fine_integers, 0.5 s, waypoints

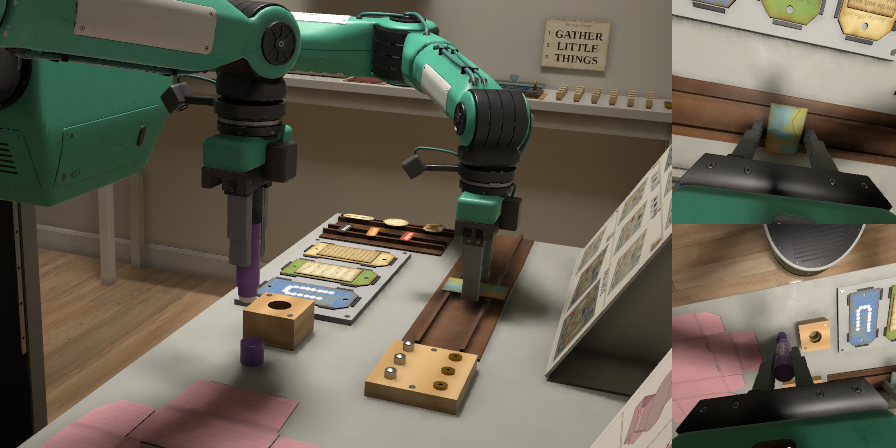R 469 -257 116, 0 0 -100, 1 100 0, 23. L 661 18 19, 0 0 -100, 1 100 0, 61. Base. Camera 814 -1004 393, -31 91 -29, 94 33 5
46927,-25705,11557,-99,-31384,45,2269,66068,1836,1861,-109,-31407,-41,6073,0,0,0

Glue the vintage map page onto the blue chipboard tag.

46906,-25718,11589,-99,-31389,43,1190,66040,1882,1880,-109,-31402,17,4073,9,0,-1
